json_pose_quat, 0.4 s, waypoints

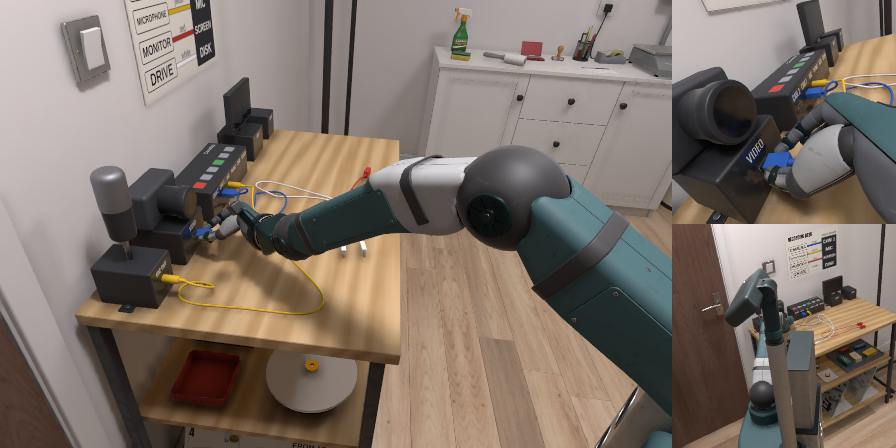R 119 -820 46, 59 -65 -49, -73 -68 2, 5, tips 14 35 123, 16 64 126, 7 45 63. Base. Camera 439 -184 525, -61 -57 -55, -70 71 5
{"arm": {"position": [0.119, -0.820, 0.046], "rotation": [0.210, 0.793, -0.341, 0.460], "gripper": 0.005, "thumb": [0.014, 0.035, 0.123], "index": [0.016, 0.064, 0.126], "middle": [0.007, 0.045, 0.063]}, "base": [0.000, 0.000, 0.000]}

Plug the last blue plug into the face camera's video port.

{"arm": {"position": [0.130, -0.824, 0.045], "rotation": [0.208, 0.795, -0.336, 0.461], "gripper": 0.000, "thumb": [0.018, 0.055, 0.116], "index": [0.020, 0.040, 0.117], "middle": [0.007, 0.045, 0.064]}, "base": [0.000, 0.000, 0.001]}
